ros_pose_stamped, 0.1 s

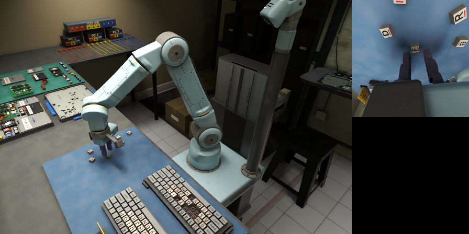R 469 -136 897, -1 0 -100, -86 -50 1, 24. Camera 672 555 1508, -52 -65 -56, -79 62 1
pose: {position: {x: 0.4689, y: -0.1364, z: 0.8969}, orientation: {x: 0.867, y: -0.499, z: -0.003, w: 0.001}}
gripper: {position: 0.0240}

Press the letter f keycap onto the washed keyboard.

pose: {position: {x: 0.4685, y: -0.1360, z: 0.8897}, orientation: {x: 0.867, y: -0.499, z: -0.003, w: 0.001}}
